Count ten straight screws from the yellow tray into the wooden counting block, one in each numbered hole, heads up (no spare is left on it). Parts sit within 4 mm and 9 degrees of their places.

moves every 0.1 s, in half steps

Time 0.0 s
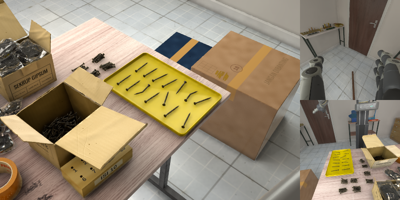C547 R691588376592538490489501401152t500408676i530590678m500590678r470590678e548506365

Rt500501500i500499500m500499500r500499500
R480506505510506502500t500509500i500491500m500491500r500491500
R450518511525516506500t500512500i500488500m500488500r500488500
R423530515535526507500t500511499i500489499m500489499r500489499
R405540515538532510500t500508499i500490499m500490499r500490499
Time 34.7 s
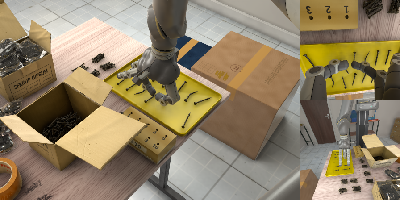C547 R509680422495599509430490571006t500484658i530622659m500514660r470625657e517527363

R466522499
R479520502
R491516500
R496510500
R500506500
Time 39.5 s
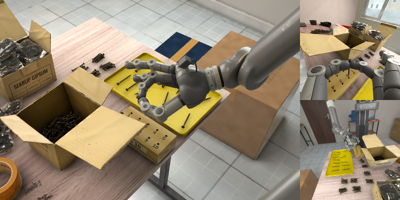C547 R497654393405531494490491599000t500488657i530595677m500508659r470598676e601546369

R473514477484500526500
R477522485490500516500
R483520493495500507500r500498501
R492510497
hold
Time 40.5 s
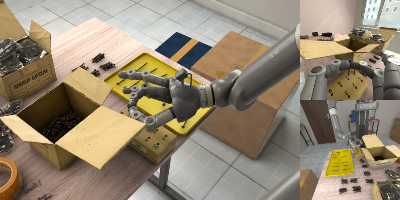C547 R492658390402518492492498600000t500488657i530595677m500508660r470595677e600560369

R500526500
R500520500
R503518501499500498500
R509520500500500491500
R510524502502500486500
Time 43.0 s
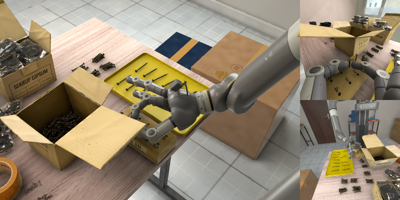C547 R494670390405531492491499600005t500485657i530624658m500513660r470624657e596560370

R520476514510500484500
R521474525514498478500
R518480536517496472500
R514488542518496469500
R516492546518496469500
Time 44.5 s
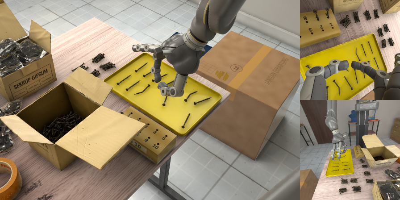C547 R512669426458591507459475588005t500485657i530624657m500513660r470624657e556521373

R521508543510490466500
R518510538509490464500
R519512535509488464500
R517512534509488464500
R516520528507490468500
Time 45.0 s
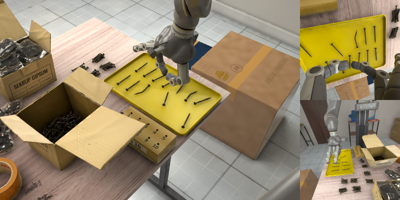C547 R519672437488599512443483581005t500485657i530624657m500513660r470624657e530525368

R509530518505492473500
R507528510503494483500
R504516503501498493500
hold
hold
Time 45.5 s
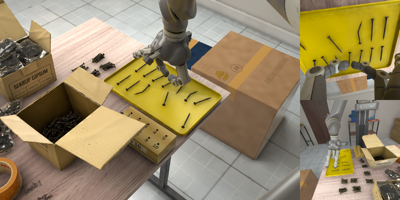C547 R520677440500599513438489578005t500485657i530624657m500513660r470624657e521533366

hold
hold
R494518496
R486536494500498500500
R488536495
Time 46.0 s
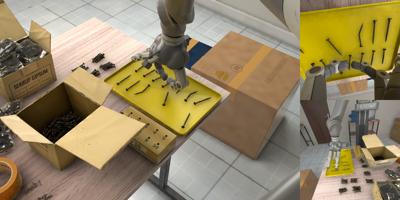C547 R519681439500599513438490578005t500485657i530624657m500513660r470624657e520537366

R497524499
R502514499
R502508499
hold
Rt500499501
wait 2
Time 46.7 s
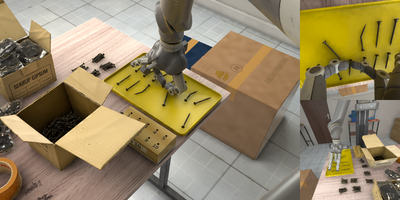C547 R519684439500599513438490577005t500485657i530624657m500513660r470624657e520540367

Rt500504501m500495500
hold
hold
Rt500503501m500496500
Rt500499500m500498499
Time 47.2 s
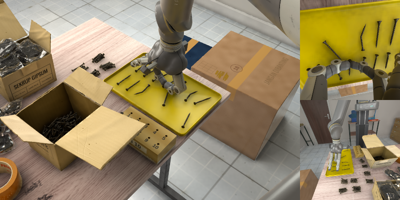C547 R519684439500599513438490577000t500489658i530624657m500509661r470624657e520539367

Rt500501499i500496504m500496497r500496504
R498500501i500493506m500495497r500493506
R500494500t500502499i500493506r500493506
R500486500i500492506r500492506e488492493
R500478500t500503499i500492506m500495498r500492506e493484495
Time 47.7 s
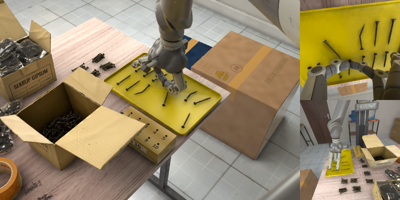C547 R518682439500599514438489577000t500488657i530616664m500508660r470616664e519539366

R499472498i500492506r500492506
R500464500i500492505r500492505
R500468500i500492505r500492505
R500484500i500492505r500494504
Rt500504498i500492505r500493504
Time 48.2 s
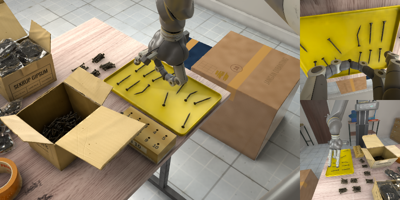C547 R518675439500599514438489577000t500488658i530604672m500508660r470605672e519532365

Ri500493504
Rr500497501
R498488492501504506500r500497501
R494468478501510520500i500498501r500497501
R494458465499514530500r500496502
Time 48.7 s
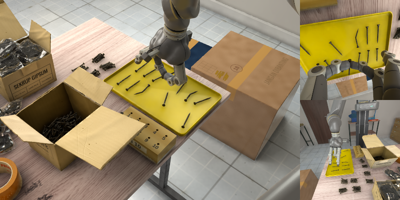C547 R517671436491599514443483580000t500488658i530598675m500508660r470599675e524526366

R491462455499514534500r500495502
R487472451497516535500
R485474452495516536500
R487476451495514536500e629478513
R490478452494514534500e631494507
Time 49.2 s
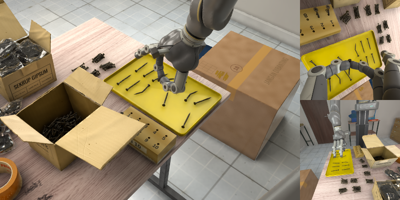C547 R513664422463592515463470588000t500488658i530598675m500508660r470594676e555513370

R488482452493514535500
R488484452491512536500
R489482454489512537500
R488484452489512537500
R488486452489512537500
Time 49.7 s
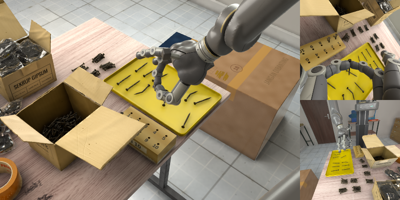C547 R509659409438577514484469594000t500488658i530598675m500508660r470594676e591520368

R489486454487512537500
R489488454487510537500
R489490454487508537500
R490492456484508537500
R491494460484506537500
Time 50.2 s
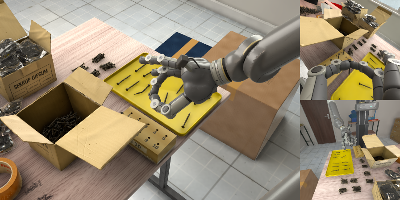C547 R506655397417554513501479598000t500488658i530598675m500508660r470594676e615538361

R491496460484506537500
R490498461484504535500
R489502463484502535500
R488510466482502536500
R482514469484502530500
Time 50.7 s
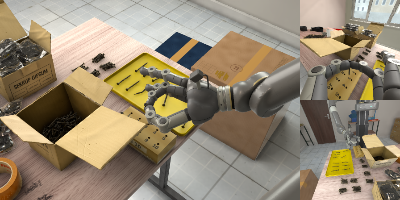C547 R502655387404525510509497600000t500488658i530598675m500508660r470594676e622556356

R479520479488500521500
R480520490494500514500
R487510495
hold
hold
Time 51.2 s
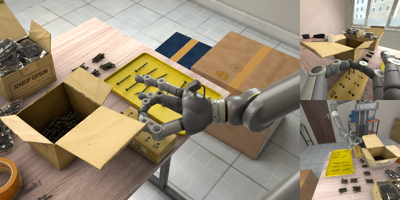C547 R499658385402517509509501600000t500488658i530598675m500508660r470594676e621566356

hold
R501514502
R501526502
R500526500
R501520497e489510505
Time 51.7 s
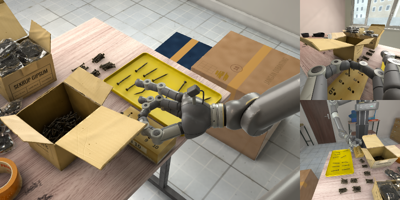C547 R499662385402517509509501600000t500488658i530598675m500508660r470594676e619570356

R504520498499500498500e488500508
R504522500499500494500e495504503
R503526501500500491500e495504503
R501528502500500491500e493504504
R500522500499500494500e493504504
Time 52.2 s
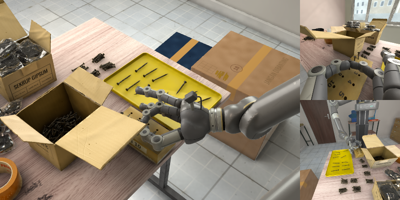C547 R499669385403523508509501600000t500488658i530598675m500509660r470594676e617571357

R499514498500500496500
R500506500
R500502500
hold
hold
Rt500503498i500499500m500496498
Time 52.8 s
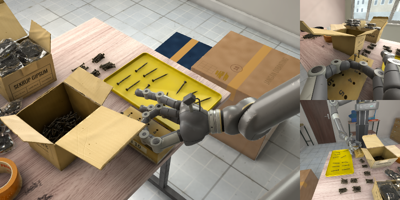C547 R499671385403524509509501600000t500488658i530598675m500509661r470594676e616571358

Rt500501499m500499499
Rt500499500i500501500m500501500
Rt500497500i500501500m500502500
Rt500496500i500504498m500505500r500504498
Ri500514492r500516492
